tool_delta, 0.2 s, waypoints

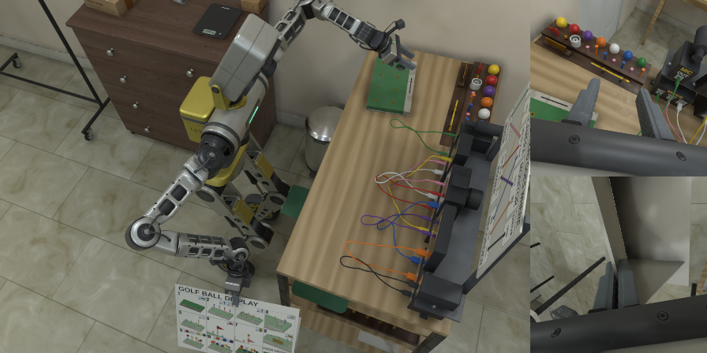R -202 1440 436, -12 87 -48, 18 49 85, 3. L 429 1147 1182, 81 58 -8, -9 0 -100, 45. Base. Camera 2292, -6 84 53, 100 7 0

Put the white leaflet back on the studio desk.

R487458458502496494497 L500500500 B500500500
